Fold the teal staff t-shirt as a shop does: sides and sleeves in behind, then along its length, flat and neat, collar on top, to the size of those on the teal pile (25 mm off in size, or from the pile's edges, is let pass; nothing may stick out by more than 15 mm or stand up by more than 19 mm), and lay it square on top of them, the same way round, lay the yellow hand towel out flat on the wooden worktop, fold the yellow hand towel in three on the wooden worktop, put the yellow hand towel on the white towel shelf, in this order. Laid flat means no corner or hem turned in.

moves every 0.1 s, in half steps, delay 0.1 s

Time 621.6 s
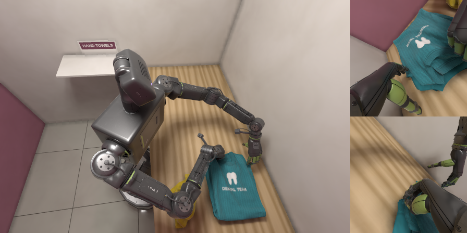C555 R580740347499600505591499542000t516547621i526556625m504557624r487553622l473554609e518679270 L629732343511599512492489599096t515512623i522394624m504394625r487393621l472397603e568678411

hold
hold
hold
hold
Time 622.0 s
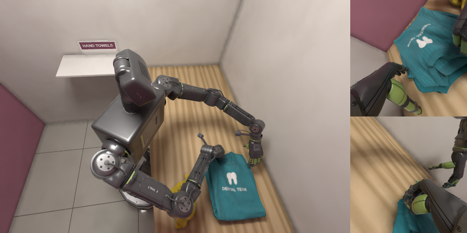C555 R579739347499600505591499542000t516547621i526556625m504557624r487553622l473554609e518679270 L629732343512599512492489599096t515512623i522394624m504394625r487393621l472397603e568678411

hold
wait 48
L500500500
L503504501
L504506499498500501500
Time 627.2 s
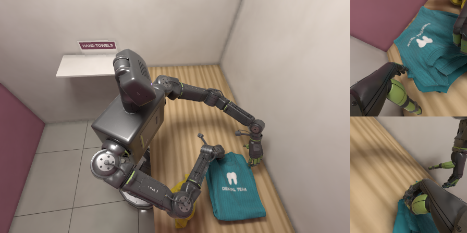C555 R579739347499600505591499542000t516547621i526556625m504557624r487553622l473554609e518679270 L630733343512599512492489599096t515512623i522394624m504394625r487393621l472397603e568678410

L504508499499500503500
L503512501499500503500
L502514499
L500516500
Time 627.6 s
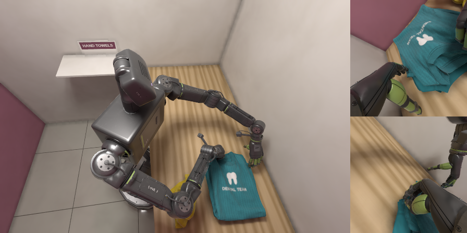C555 R580740347499600505591499542000t516547621i526556625m504557624r487553622l473554609e518679270 L631736343510599511492489599096t515512623i522394624m504394625r487393621l472397603e568679407

L497512499
L494508499
L494506499500500500500
hold
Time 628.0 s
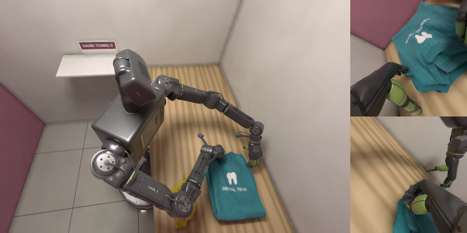C555 R579739347499600505591499542000t516547621i526556625m504557624r487553622l473554609e518679270 L631739343510599511492489599096t515512623i522394624m504394625r487393621l472397603e568680407

hold
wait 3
L494496499
hold
hold
